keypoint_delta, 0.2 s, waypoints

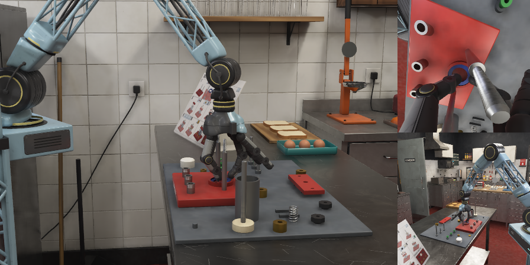R 72 398 1394, 1 100 -1, 93 -1 38, 14, tips 0 -17 176, 30 127 155, 0 21 177, -30 127 155. Base. Camera 465, 0 20 98, 100 0 0

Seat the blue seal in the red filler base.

R505516503488497496463501486t500500501i500500500m500483496r500500500 B500500499
